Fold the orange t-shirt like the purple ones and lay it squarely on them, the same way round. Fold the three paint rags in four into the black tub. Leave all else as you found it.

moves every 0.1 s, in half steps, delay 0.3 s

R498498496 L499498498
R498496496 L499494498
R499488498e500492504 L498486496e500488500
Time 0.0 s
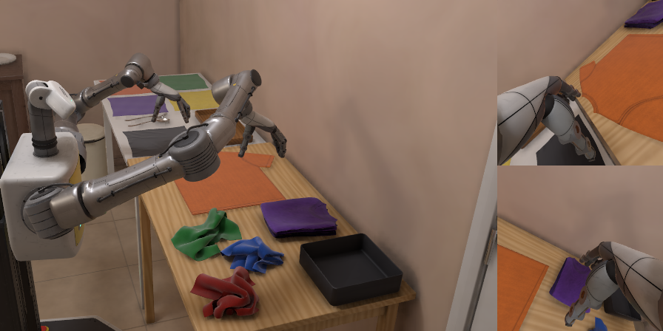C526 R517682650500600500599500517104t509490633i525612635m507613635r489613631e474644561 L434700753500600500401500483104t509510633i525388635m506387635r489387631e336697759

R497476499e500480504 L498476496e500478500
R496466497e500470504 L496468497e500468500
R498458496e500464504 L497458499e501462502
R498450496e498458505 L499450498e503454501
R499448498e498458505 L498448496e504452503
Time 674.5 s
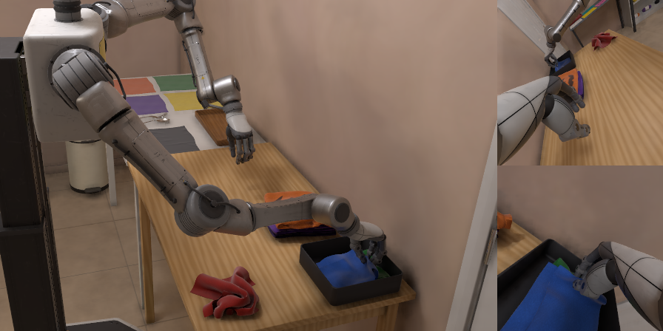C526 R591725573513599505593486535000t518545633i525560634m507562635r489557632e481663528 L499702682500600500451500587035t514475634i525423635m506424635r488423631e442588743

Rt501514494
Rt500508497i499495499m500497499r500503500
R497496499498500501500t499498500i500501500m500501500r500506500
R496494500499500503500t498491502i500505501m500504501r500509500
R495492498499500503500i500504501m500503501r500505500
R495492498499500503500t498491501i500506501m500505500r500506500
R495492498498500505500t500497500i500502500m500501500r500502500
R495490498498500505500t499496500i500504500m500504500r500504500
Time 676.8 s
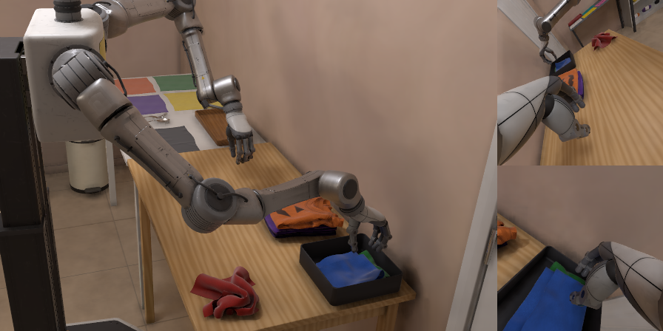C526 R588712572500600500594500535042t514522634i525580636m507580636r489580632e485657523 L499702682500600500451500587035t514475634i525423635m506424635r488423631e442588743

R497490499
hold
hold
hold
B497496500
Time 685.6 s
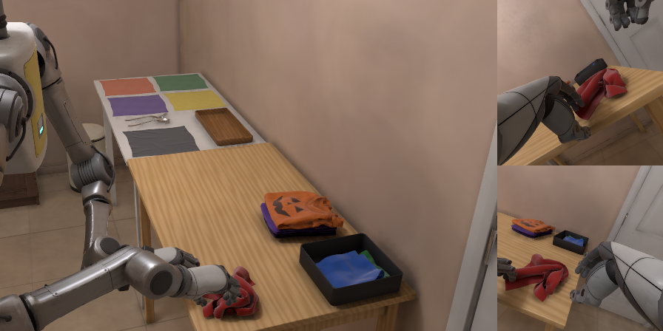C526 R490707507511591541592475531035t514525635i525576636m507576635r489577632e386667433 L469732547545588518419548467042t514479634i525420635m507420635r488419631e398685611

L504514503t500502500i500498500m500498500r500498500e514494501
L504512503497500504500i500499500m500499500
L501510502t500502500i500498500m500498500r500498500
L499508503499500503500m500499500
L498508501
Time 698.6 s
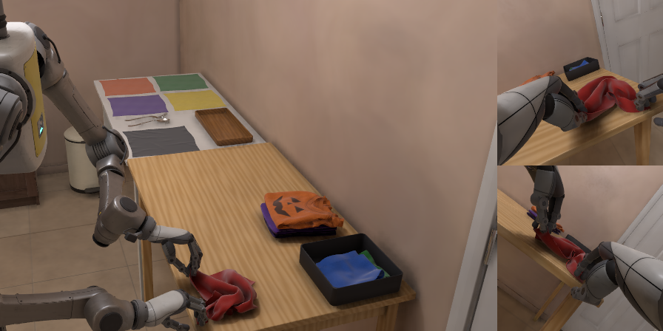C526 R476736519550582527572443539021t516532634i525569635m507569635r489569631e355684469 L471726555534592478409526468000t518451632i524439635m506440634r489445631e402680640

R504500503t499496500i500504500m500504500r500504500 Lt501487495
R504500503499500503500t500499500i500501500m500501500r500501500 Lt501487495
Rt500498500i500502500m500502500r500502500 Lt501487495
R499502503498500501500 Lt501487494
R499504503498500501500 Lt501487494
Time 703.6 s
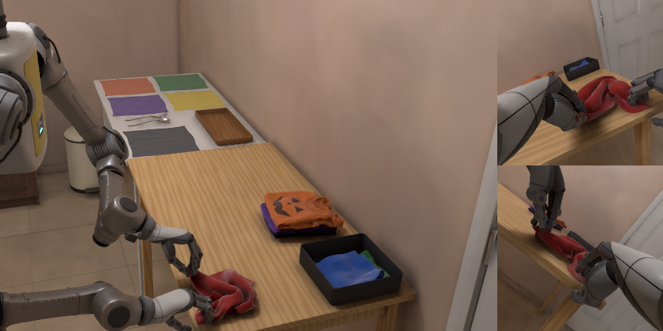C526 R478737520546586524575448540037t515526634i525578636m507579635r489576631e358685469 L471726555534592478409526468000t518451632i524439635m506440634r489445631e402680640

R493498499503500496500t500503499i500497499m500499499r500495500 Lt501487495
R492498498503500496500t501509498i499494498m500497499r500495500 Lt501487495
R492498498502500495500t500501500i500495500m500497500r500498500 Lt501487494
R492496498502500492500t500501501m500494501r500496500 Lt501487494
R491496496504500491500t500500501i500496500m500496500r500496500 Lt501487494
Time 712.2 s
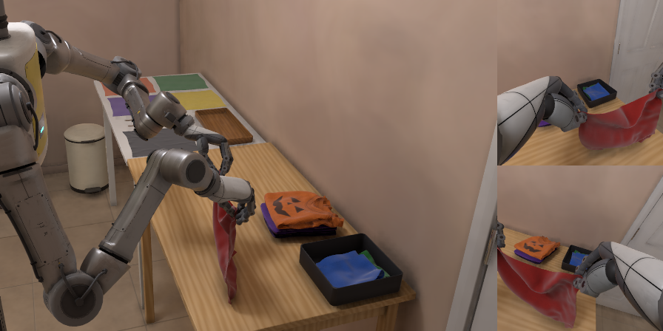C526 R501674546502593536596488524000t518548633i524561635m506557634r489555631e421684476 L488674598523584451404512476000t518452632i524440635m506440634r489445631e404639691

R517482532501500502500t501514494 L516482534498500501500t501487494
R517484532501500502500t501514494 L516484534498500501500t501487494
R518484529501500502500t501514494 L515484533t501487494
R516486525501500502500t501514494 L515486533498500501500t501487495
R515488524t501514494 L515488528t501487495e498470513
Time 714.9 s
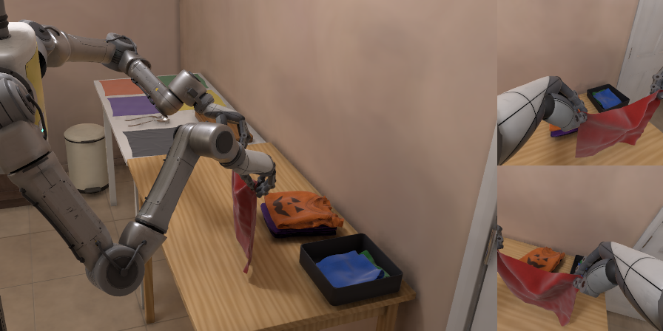C526 R512666564499592538597491524000t518548633i524561635m506557634r489555631e439678491 L499666618520583448403508476000t518452632i524439635m506440634r489445631e400622700

Rt501514494 Lt501487495
R499500498t501514494 Lt501487494
R498502496t501514494 L497500499t501487494
Rt501514494 L497502499t501487495
R497504495t501514494 L496504500t501487495
R497506495t501514494 L496506500t501487495
R497508495t501514494 L496508500t501487494
R497508495t501514494 L494508501t501487494
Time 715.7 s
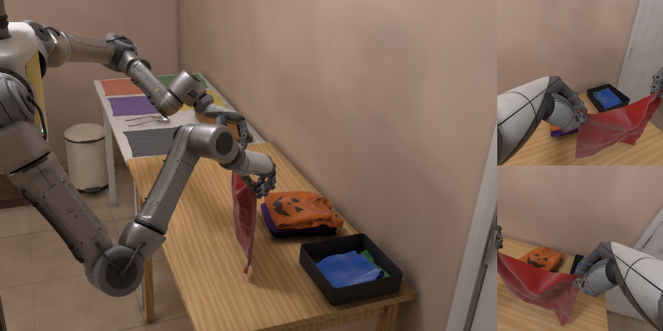C526 R512666563499592538597491524000t518548633i524561635m506557634r489555631e438679491 L498667618520583448403508476000t518452632i524440635m506440634r489445631e399622700

R496508493t501514494 L494508501t501487494
R494510494t501514494 L494508501t501487495
R494510494t501514494 L493510499t501487495
R493510495t501514494 L492510498t501487495
R491510496t501514494 L491510496t501487494
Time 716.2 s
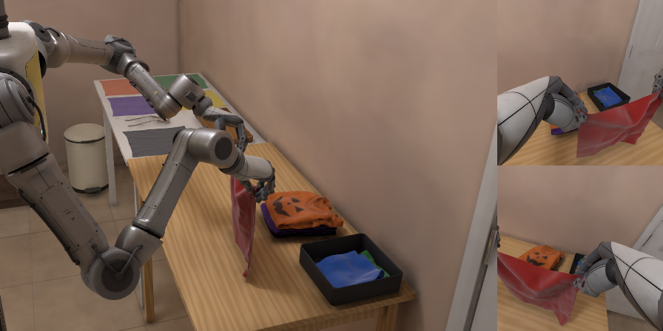C526 R512669562499592538597491524000t518548633i524561635m506557634r489555631e436680490 L497669619520583448403508476000t518452632i524440635m506440634r489445631e398624700

R488512495t501514494 L488512495t501487494
R483512493t501514494 L484512495t501487495
R480512493499500503500t501514494 L479512495t501487495
R478514494t501514494 L477514495t501487495
R477516495t501514494 L476516493499500503500t501487494
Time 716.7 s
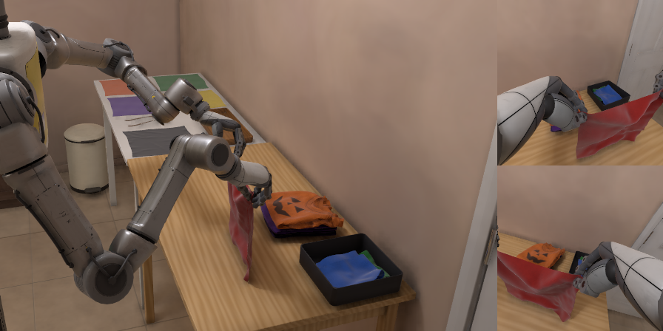C526 R510673561499592538597491524000t518548633i524561635m506557634r489555631e433681489 L495673619520583448403508476000t518452632i524440635m506440634r489445631e396627700

R476516493t501514494 L475516491t501487494
R476514493501500502500t501514494 L475514491t501487494
R473516492499500503500t501514494 L476516493501500502500t501487495
R473518492t501514494 L476518493499500503500t501487495e493506499
R473520492499500503500t501514494 L473520492499500503500t501487495
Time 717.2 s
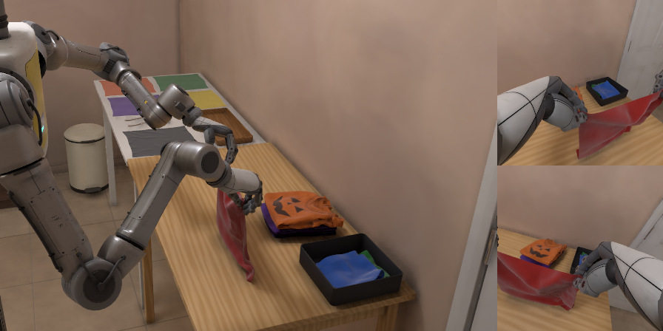C526 R504677560498593538597492524000t518548633i524561635m506557634r489555631e427684487 L489677617519583447403507476000t518452632i524440635m506440634r489445631e393630700

R473520492497500504500t501514494 L472520490500500504500t501487494
R473520492497500504500t501514494 L472520490t501487494
R473520492498500505500t501514494 L470520491500500504500t501487495
R470520491t501514494 L470520491500500504500t501487495
R471520493497498504500t501514494 L472520490500500504500t501487495
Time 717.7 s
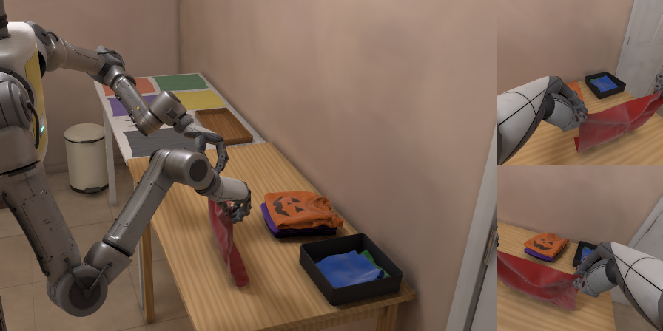C526 R497682558496593537597495524000t518548633i524561635m506557634r489555631e420687485 L482683615517583447403504476000t518452632i524440635m506440634r489445631e389633700

R471520493497500504500t501514494 L473520492500500504500t501487494
R473520492497500504500t501514494 L473518492500500504500t501487494
R473520492498500505500t501514494 L473520492500500504500t501487494
R473518492498500505500t501514494 L473520492501500506500t501487495
R473520492498500505500t501514494 L472518490501502506500t501487495e498500501
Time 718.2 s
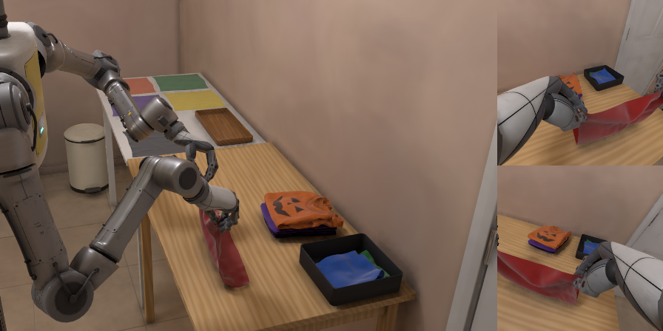C526 R489688556492593535597499524000t518548633i524561635m506557634r489555631e413689483 L475689614514584447403501475000t518452632i524440635m506440634r489445631e385637700

R473520492498500505500t501514494 L472520490501502506500t501487495e496504500
R472520490498500505500t501514494 L471520493501500506500t501487494e493506499
R470520491498500505500t501514494 L471520493501500506500t501487494e493506499
R473520492496498505500t501514494 L473518492501500506500t501487495e495506498
R476518493496498505500t501514494 L475518491500500504500t501487495e495506498
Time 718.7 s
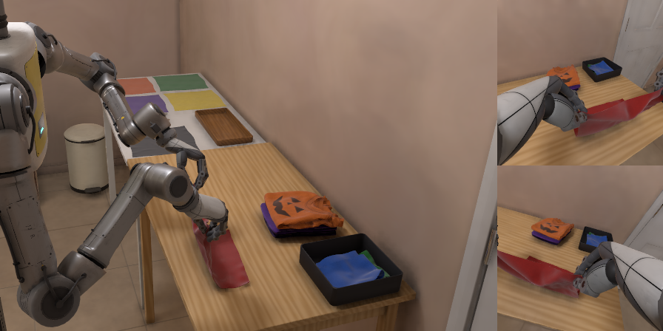C526 R482694554488593533597504524000t518548633i524561635m506557634r489555631e407690481 L468695612509585448403496476000t518452632i524440635m506440634r489445631e382639700

R479516495498500505500t501514494 L480516493500500504500t501487495e495506498
R481512494t501514494 L483512493500500504500t501487494
R485508494499500503500t501514494 L485508494t501487494
R491506496t501514494 L489504497501500502500t501487495
Rt501514494 Lt501487495
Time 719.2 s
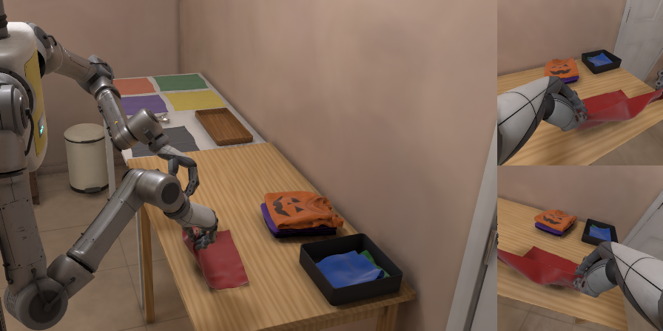C526 R475699553483594531597509524000t518548633i524561635m506557634r489555631e401691479 L461700610505585448403491476000t518452632i524439635m506440634r489445631e380641699

Rt501514494 L499500498t501487495
Rt501514494 Lt501487494
Rt501514494 Lt501487494
Rt501514494 Lt501487494
Rt501514494 Lt501487495
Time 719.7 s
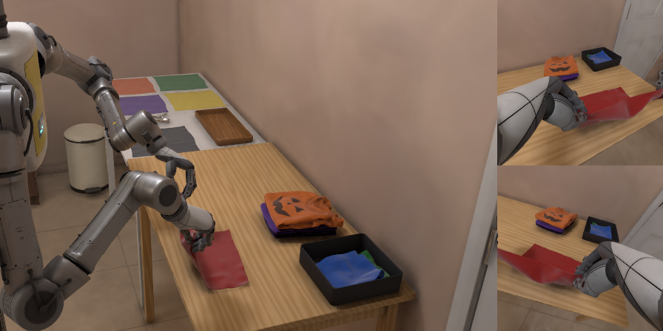C526 R474701552483594531597510524000t518548633i524561635m506557634r489555631e399691479 L460701610504585448404490475000t518452633i524439635m506440634r489445631e379642699

Rt501514494 Lt501487495
R499500498499500503500t501514494 L499500498501500502500t501487495
R502502499t501514494 L502500499500500504500t501487494
R505502502497500504500t501514494 L507502501501500506500t501487494
R510504501497500506500t501514494 L508504502501498506500t501487495
R513506502497502506500t501514494 L511506503502498508500t501487495
R513506502497502506500t501514494 L513506502502498508500t501487495
R513506502496500509500t501514494 L514506504503496510500t501487494
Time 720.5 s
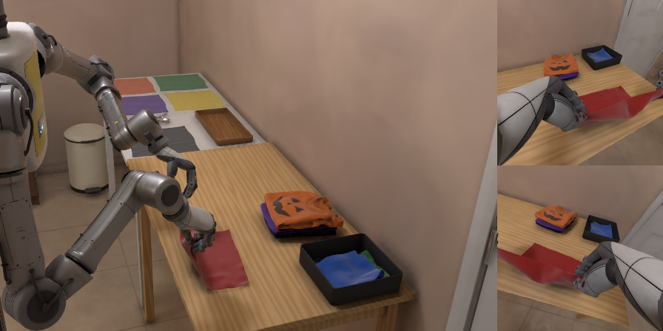C526 R474701553481594530596512524000t518548633i524561635m506557634r489555631e400691479 L460701610502586448404487475000t518452632i524440635m506440634r489445631e381641699

R513508502496500509500t501514494 L514506504501496511500t501487494
R515508503495502507500t501514494 L515506503502498508500t501487495
R515508503497502506500t501514494 L516506505502498508500t501487495
R515508503496500505500t501514494 L516508505502498508500t501487495
R515508503496500505500t501514494 L515508503504498507500t501487494
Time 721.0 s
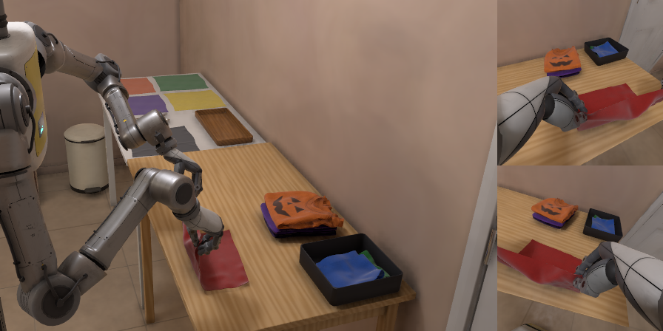C526 R478703553474593526595521523000t518548633i524561635m506557634r489555631e407690482 L464704611496586449406479473000t518452632i524440635m506440634r489445631e387639698

R515510503496500505500t501514494 L516508505504498507500t501487494
R518510504497500504500t501514494 L517510507503498505500t501487494
R521510505497500504500t501514494 L519510506503498505500t501487495e527490495
R521510505497500504500t501514494 L519510506501498506500t501487495
R521512505497502504500t501514494 L522510506501498506500t501487495
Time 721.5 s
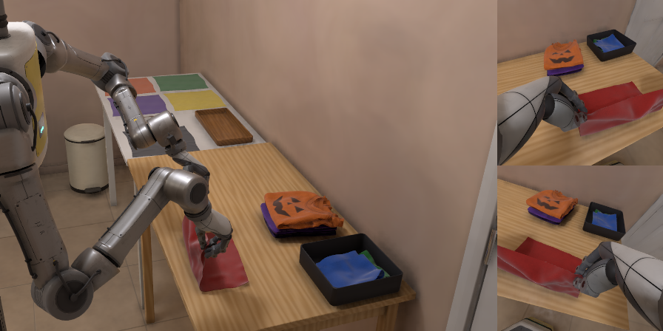C526 R483706555469592523594527521000t518548632i524561635m506557634r489555631e413689485 L468706613490587451408473470000t518452632i524440635m506440634r489445631e393638697

R521512505497502504500t501514494 L521512505503498505500t501487494
R520512503496500505500t501514494 L521512505504498507500t501487494
R520514503496500505500t501514494 L518512504504498507500t501487495
R518514504497500504500t501514494 L519514501504498507500t501487495
R516516505497500506500t501514494 L520516503504498507500t501487495
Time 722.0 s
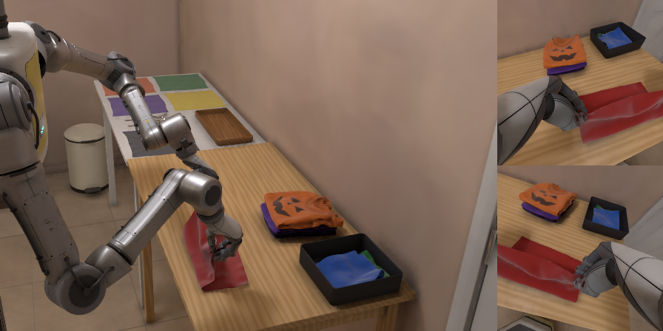C526 R489710556465591521593531520000t518548632i524561635m506557634r489555631e419688488 L474710615486587452411468468000t518452632i524439635m506440634r489445631e399636695

R516518505496500505500t501514494 L518516504504498507500t501487494
R518520504496500505500t501514494 L518518504505498509500t501487494
R518520504496502505500t501514494 L517520502505498509500t501487495
R517520502496502505500t501514494 L517520502505498509500t501487495
R513520502494500506500t501514494 L515520503507498508500t501487495
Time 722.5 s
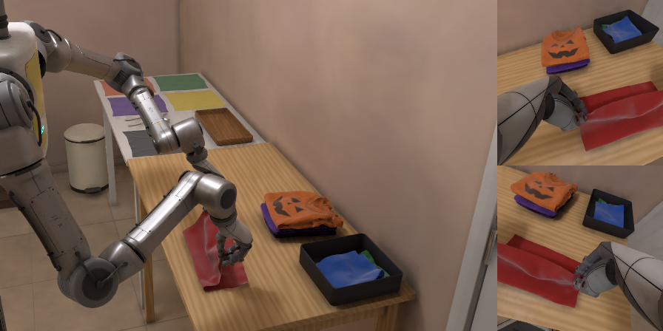C526 R494715558460590517591537519000t518548632i524561635m506557634r489555631e425686491 L480715616481587454414463466000t518452632i524439635m506440634r489445631e406636691

R513520502496500505500t501514494 L514518501506498506500t501487494
R513520502496500505500t501514494 L513518500504498507500t501487494
R511520503496500505500t501514494 L513520502504498507500t501487494
R511520503496500505500t501514494 L513522502504498507500t501487495e527500478
R511522503497500504500t501514494 L513522502504498507500t501487495
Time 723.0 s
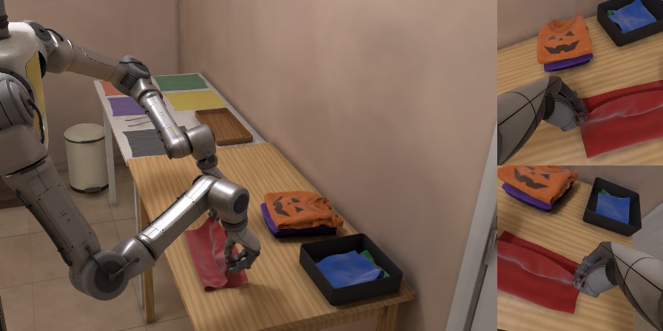C526 R498721559455588513589543517000t518548632i524561635m506557634r489555631e430684495 L484721618474587457418457463000t518452632i524439635m506440634r489445631e412637686

R511522503497500504500t501514494 L512520500504498507500t501487495
R510520501497500504500t501514494 L510518501503500505500t501487494
R507516501496500502500t501514494 L506514499502500504500t501487494
R503510501498500501500t501514494 L504510500504498503500t501487495
R500504500t501514494 L500506500t501487495
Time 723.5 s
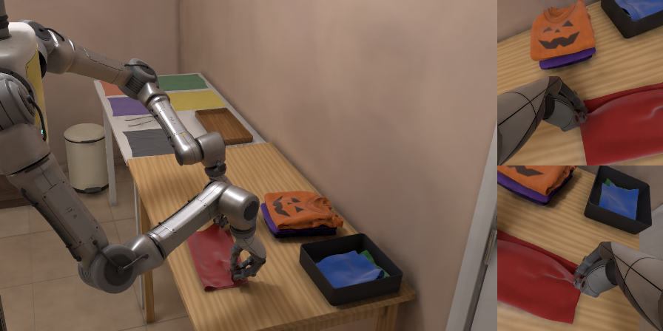C526 R502727560450586510586548515000t518548632i524561635m506557634r489555631e434682498 L488727618469586459422452460000t518452632i524439635m506440634r489445631e418638681

Rt501514494 Lt501487495
Rt501514494 L497498499500500500500t501487494
Rt501514494 Lt501487494
Rt501514494 Lt501487494
Rt501514494 Lt501487495
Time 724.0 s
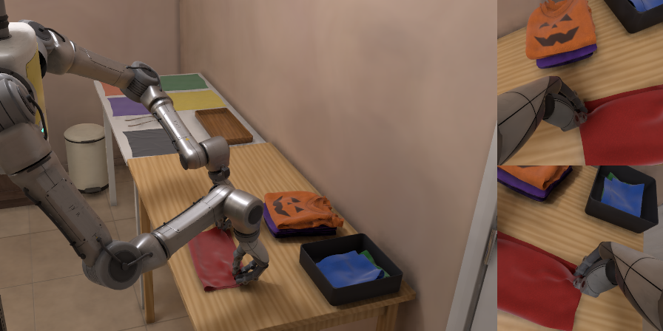C526 R503730560449585509586550515000t518548632i524561635m506557634r489555631e435681500 L489730619467586461423451459000t518452632i524439635m506440634r489445631e420639679

Rt501514494 Lt501487495
Rt501514494 Lt501487495
Rt501514494 Lt501487494
Rt501514494 Lt501487494
Rt501514494 Lt501487495
Rt501514494 Lt501487495
Rt501514494 Lt501487495
Rt501514494 Lt501487494
Rt501514494 Lt501487494
Rt501514494 Lt501487494
Rt501514494 Lt501487495
Rt501514494 Lt501487495
Rt501514494 Lt501487495
Rt501514494 Lt501487494
Rt501514494 Lt501487494
Rt501514494 Lt501487494
Rt501514494 Lt501487495
Rt501514494 Lt501487495
Rt501514494 Lt501487495
Rt501514494 Lt501487494
Rt501514494 Lt501487494
Rt501514494 Lt501487494
Rt501514494 Lt501487495
Rt501514494 Lt501487495
Rt501514494 Lt501487495
Rt501514494 Lt501487494
Rt501514494 Lt501487494
Rt501514494 Lt501487494
Rt501514494 Lt501487495
Rt501514494 Lt501487495
Rt501514494 Lt501487495
Rt501514494 Lt501487494
Rt501514494 Lt501487494
Rt501514494 Lt501487494
Rt501514494 Lt501487495
Rt501514494 Lt501487495
R500498500t501514494 Lt501487495
Rt501514494 L500500500t501487494
R502500499t501514494 L502500499t501487494
R504500498t501514494 L504498500t501487494
R504498498t501514494 L505498502t501487495
R504498498t501514494 L505500502t501487495
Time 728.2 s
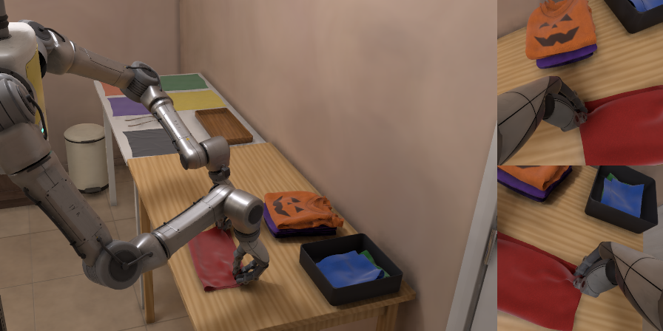C526 R503730560449586509586550514000t518548632i524561635m506557634r489555631e435681500 L489730619467586460423451459000t518452632i524440635m506440634r489445631e420639679

R504500498t501514494 L504498500t501487495
R504500498t501514494 L504498498t501487494
Rt501514494 L502498499t501487494
R501498497t501514494 L500498500t501487494
Rt501514494 Lt501487495
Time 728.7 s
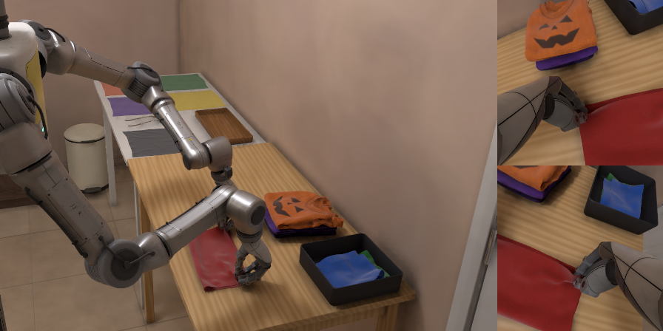C526 R505730560449586509586550515000t518548632i524561635m506557634r489555631e437680500 L491730619467586460423451459000t518452632i524440635m506440634r489445631e421639678

Rt501514494 Lt501487495
Rt501514494 Lt501487495
Rt501514494 Lt501487494
Rt501514494 Lt501487494
Rt501514494 Lt501487494
Rt501514494 Lt501487495i499512496
R497498499500500496500t500510496i499491497m500498499r500501500 L499498498503502496500t500490496i499509497m500502499r500498500
R498500501500498488500t500503499i500495498m501500500r500503500 L499500498506506490500t499498499i499505498m500501500r500496500
R498500501500496484500t498492502i500502500m501506501r500508500 L499500498508508485500t498509501i499497500m500496501r500491500
R500498500501494477500i500501500m501503501r500505500e485506481 L501500497510510481500t499508502i500498500m500499501r500496500
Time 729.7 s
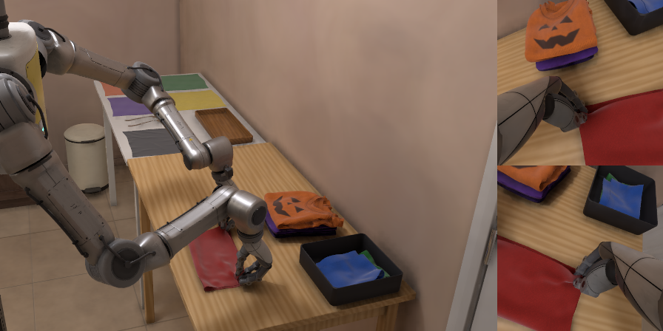C526 R505730560449586509586550514000t518548632i524561635m506557634r489555631e437680500 L492730619467586460423451459000t518452632i525440635m506441634r489445631e421639678

R501498502502494474500t498489501i500503500m500505501r500506500 L503500496512510480500t498510502i500495501m500496501r500495500
R501500502501494477500t499496500i500501500m500501500r500501500 L503498496512510480500t499504501i500498500m500499500r500498500
R501500502501494477500t499496500i500503500m500504500r500504500 L503498496513510482500t499505500i500496500m500495500r500495500
R503498501501496477500t500499500i500501500m500501500r500501500 L504498498513508482500t500501500i500499500m500499500r500499500
R504496503499496478500t499496500i500504500m500504500r500504500 L504498498513506482500t500503500i500497500m500497500r500497500
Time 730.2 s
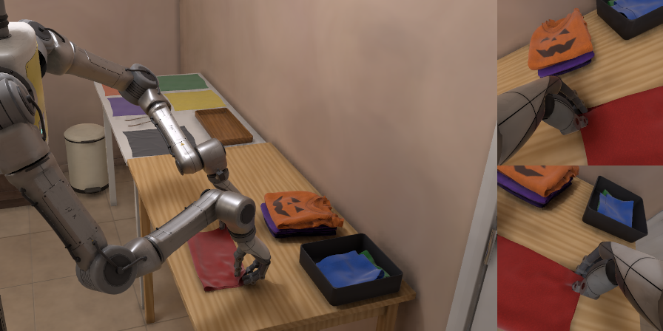C526 R506731560464593507592534518006t517540634i525562635m507562635r489562631e432682496 L493731619476592470414466462007t517461634i525438635m506438635r489438631e419641678

R504498503499496478500t500499500i500501500m500501500r500501500 L504498498513508482500t500501500i500499500m500499500r500499500e497510495
R503498501498496480500t499497500i500504500m500504500r500504500 L504498498512508484500t499503500i500496500m500496500r500496500
R501496502499496485500t499494500i500506500m500506500r500506500 L504496498511508487500t499506500i500493500m500493500r500494500
R499492503500494488500t499491500i500509500m500509500r500509500 L501492497509508491500t499508500i500491500m500491500r500492500
R499488503500492491500t500499500i500501500m500501500r500501500 L502486495507508492500t500500499i501500500m501500500r500501500
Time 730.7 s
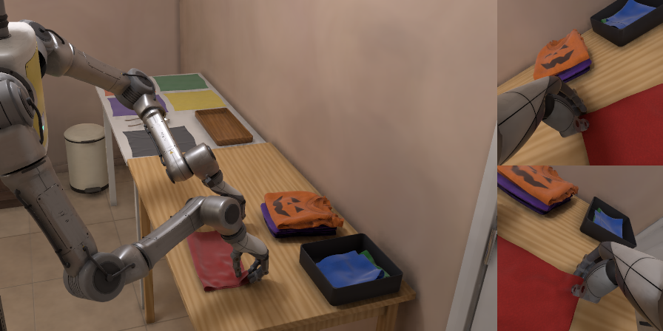C526 R508731561484599506596514522015t516535634i525566635m507566635r489566631e427685493 L495731620491598483407485466015t516466634i525434635m506434635r489433631e416645678

R498480501500490491500t500499500i500501500m500501500r500501500 L500478496506510494500t500501500i501500500m501500500r500499500
R496472502501486493500t500497500i500503500m500503500r500503500 L500472496504510495500t499503500i500498500m500497500r500497500
R496466502499486494500 L501468497504510495500r500495500
R499464503500486496500 L499466498505508497500
R499470503501488497500 L499470498504506498500i500499500
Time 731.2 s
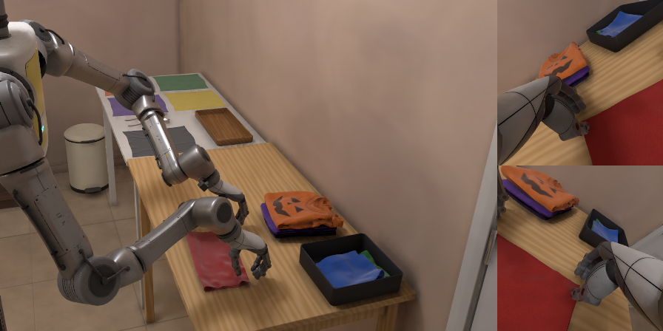C526 R509728562495600504596504529026t515529634i525572635m507572635r489572631e425685490 L496728619498600492404496473026t515470634i525428635m507428635r489428631e416645678

R498478501499490498500 L500476496502506499500
R497486499 L499484498
hold
hold
R495496503500494500500 L495496503500504500500e503492505
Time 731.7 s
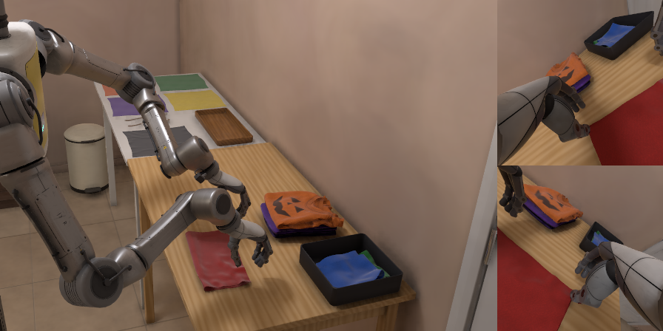C526 R509720563499600503592500540034t514526634i525576635m507576635r489576631e428684486 L497721619501600495402500480034t514474634i525424635m507424635r489423631e416641681

R492494507500488500500 L491494505500506500500e500486509
R490492510499482498500 L490490507500508500500
R486490512499478498500 L489486508502510499500
R484492516499474498500 L485486510502512499500
R484490516500470500500 L484484513500514500500
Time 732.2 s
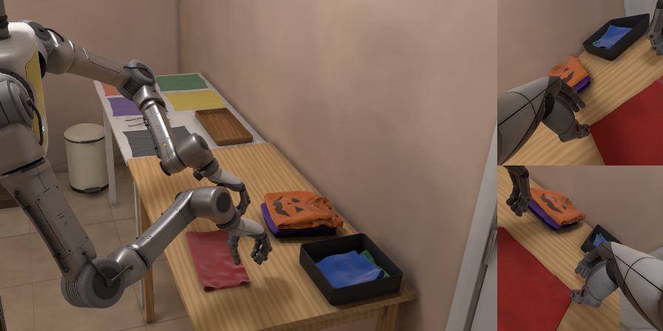C526 R508719563498600503589500545034t514526634i525576635m507576635r489576631e429683485 L496720620501600495401500483034t514474634i525424635m507424635r489423631e416639682

R482492517500470500500 L484484516500516500500
R481492519500468500500 L484482516502518499500
R481492519499466498500 L480482518502518499500
R481492519500466500500 L480480518500518500500
R480492518500468500500 L480480518501518502500
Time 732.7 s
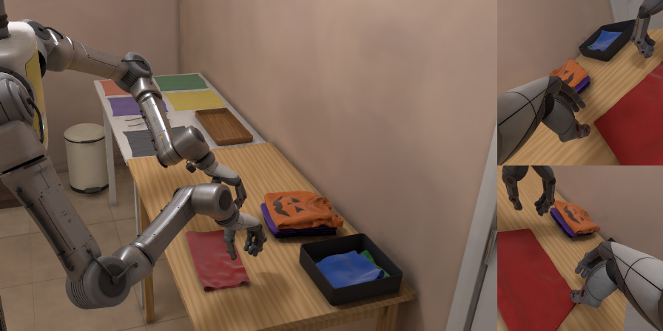C526 R504718568499600501576500565035t514525634i525576635m507576635r489576631e433680481 L492716623501600496400500495034t514474634i525424635m507424635r489423631e413634688

R480492518500468500500 L480480518501520502500
R482496517500470500500 L479480520502520499500
R482496517500472500500 L478480519502520499500
R482500517501472502500 L480480518501518502500
R484502516501472502500 L480480518501518502500e493456517
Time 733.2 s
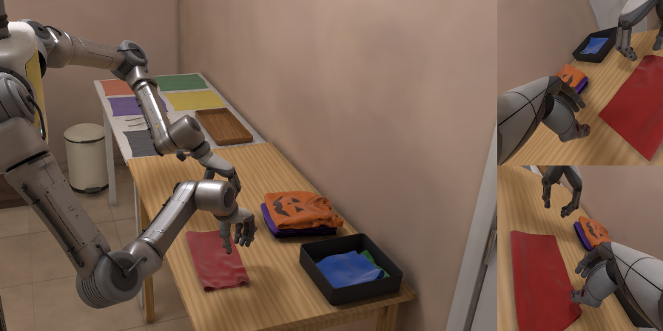C526 R500716573500600500552500586035t514525634i525576635m507576635r489577631e440675478 L487711628500600498401500513034t514474634i525424635m506424635r489423631e408626694

R484508513503472501500 L482480517500518500500
R483512514502470499500 L483482514500516500500
R481516515503470501500 L483484511500514500500
R482516517503470501500 L484486513501514502500
R481520515501470502500 L488488511503512501500
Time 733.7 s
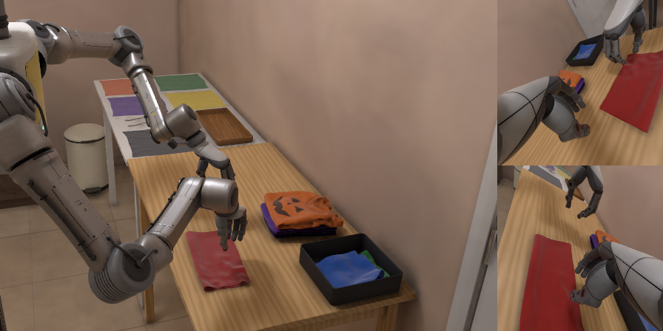C526 R495717578500600500527500596035t514525634i525576635m507576635r489577631e446670478 L482706634500600499405501530034t514474634i525424635m506424635r489423631e404616700

R481520515503470501500 L489488508502510499500
R483520514503472501500 L491490505500508500500
R484518513502474499500 L493492504
R487518509500476500500 L496496500500502500500
R489516508501480502500
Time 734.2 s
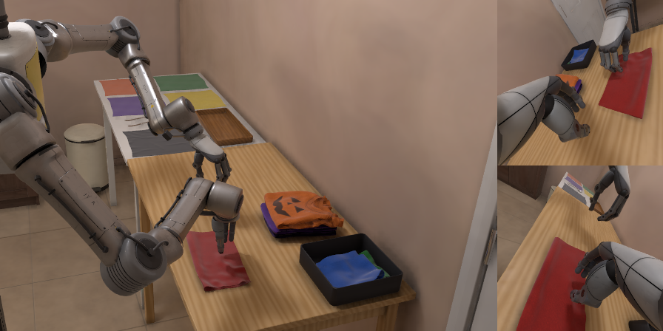C526 R490723583500600502498498600035t514525634i525576635m507576635r489577631e452667480 L479703637500600500409500542034t514474634i525424635m506424635r489423631e401609703

R489512506503486501500
R492508502502490499500
hold
hold
R499498498
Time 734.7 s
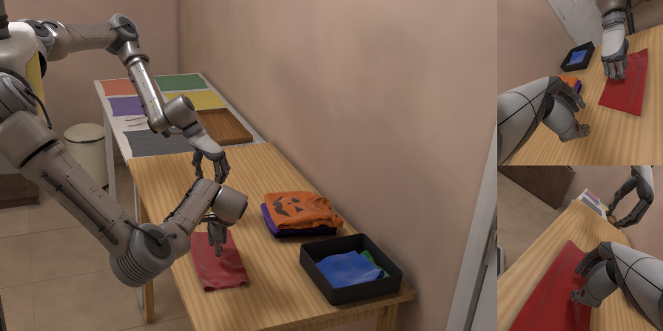C526 R487728586499600503478497598035t514525634i525576635m507576635r489577631e455665485 L478702638500600500410500544034t514474634i525424635m506424635r489423631e401608703

hold
hold
R499504498
R499510498
R496512497
R496514497
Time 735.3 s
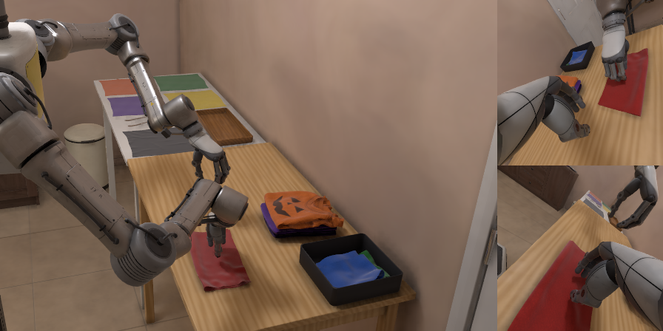C526 R487728586500600503476497597035t514525634i525576635m507576635r489577631e455664485 L478702638500600500410500544034t514474634i525424635m506424635r489423631e401608703

R499514498
R499514498
R499510498
R498508496
R498506496500500500500
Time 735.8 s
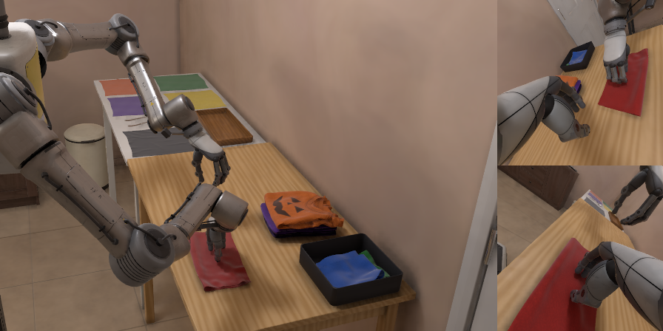C526 R487732586499600503476497597035t514525634i525576635m507576635r489577631e454665486 L478702638500600500410500544034t514474634i525424635m506424635r489423631e401608703

hold
hold
Rt500501500i500498500m500499500r500499500
Rt500505500r500496500
Rt501512498i499494499m500497499r500495500
Rt502520495i499490497m500495498r500495500
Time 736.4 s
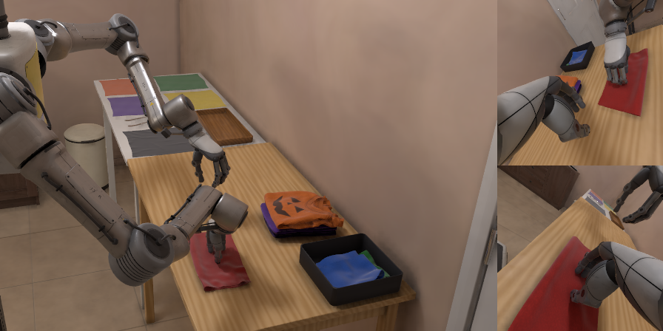C526 R487734586500600503476497597034t515526634i525576635m507576635r489576631e454666487 L478702638500600500410500544034t514474634i525424635m506424635r489423631e401608703

R497504499503500501500t501519495i499490498m500494499r500496500
Rt500512496r500497500
Rt499506499i500496500m500496500r500497500
Rt499504499i500496499m500496500r500497500
R500500496t499504499i500495499m500496500r500496500
